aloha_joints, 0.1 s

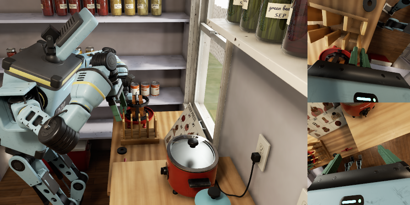R joints 115 47 -57 115 -86 115 -113, 443 -234 490, 26 0 -97, 0 -100 0, 110. L joints 103 66 -101 132 -104 79 -13, 347 279 192, -1 0 -100, -98 -17 1, 9. Torso joints 455. Base. Camera 638 -1146 1004, -6 89 -46, 100 8 1
[1.801, 1.159, -1.762, 2.303, -1.813, 1.378, -0.224, 0.08, 2.005, 0.815, -1.003, 2.004, -1.506, 2.015, -1.976, 1.00, 0.455, 0.000, 0.000, 0.000]

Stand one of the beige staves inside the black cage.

[1.872, 1.195, -1.715, 2.330, -1.709, 1.438, -0.242, 0.00, 2.003, 0.815, -1.004, 2.004, -1.508, 2.014, -1.977, 1.00, 0.456, 0.000, 0.000, 0.000]
